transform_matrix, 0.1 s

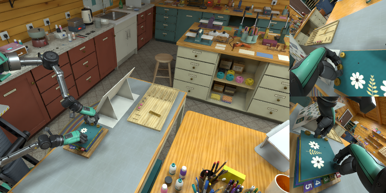R 517 75 81, 32 28 -91, 66 62 43, 3, tips 15 38 124, 23 56 126, 6 56 126, -10 40 66, -21 39 60. L 514 228 80, 1 1 -100, -90 -43 -1, 18, tips 14 -29 125, 23 -62 125, 6 -62 125, -10 -41 62, -21 -40 55. Base. Camera 988 -568 977, -12 78 -61, 99 17 1
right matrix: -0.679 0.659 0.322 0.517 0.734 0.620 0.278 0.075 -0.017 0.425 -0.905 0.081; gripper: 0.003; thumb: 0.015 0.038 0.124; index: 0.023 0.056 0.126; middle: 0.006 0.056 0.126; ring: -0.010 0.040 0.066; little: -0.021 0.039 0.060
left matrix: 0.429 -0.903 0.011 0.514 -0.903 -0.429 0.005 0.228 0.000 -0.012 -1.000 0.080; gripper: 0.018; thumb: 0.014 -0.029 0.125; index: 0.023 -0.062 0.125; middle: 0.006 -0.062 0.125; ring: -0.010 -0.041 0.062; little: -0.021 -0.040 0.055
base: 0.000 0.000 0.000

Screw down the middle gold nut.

right matrix: -0.679 0.663 0.316 0.517 0.734 0.623 0.271 0.074 -0.017 0.415 -0.910 0.073; gripper: 0.017; thumb: 0.014 0.024 0.127; index: 0.023 0.055 0.125; middle: 0.006 0.055 0.126; ring: -0.010 0.041 0.066
left matrix: 0.824 -0.566 0.007 0.515 -0.566 -0.824 0.009 0.227 0.000 -0.011 -1.000 0.081; gripper: 0.001; thumb: 0.015 -0.037 0.123; index: 0.023 -0.059 0.125; middle: 0.006 -0.060 0.124; ring: -0.010 -0.041 0.065; little: -0.021 -0.039 0.058
